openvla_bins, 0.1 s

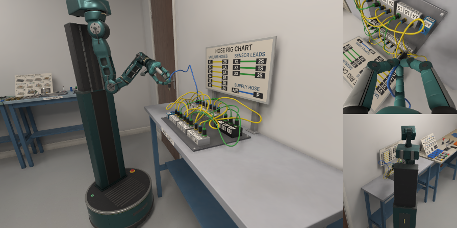R -21 -192 1028, 71 70 -3, -1 6 100, 5, tips 0 -11 152, 8 5 149, -10 6 152. Base. Camera 1230, -6 -95 -30

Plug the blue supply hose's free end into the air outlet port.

126 128 132 133 124 123 0 128 128 128 128 128 128 128 128 128 128 128 128
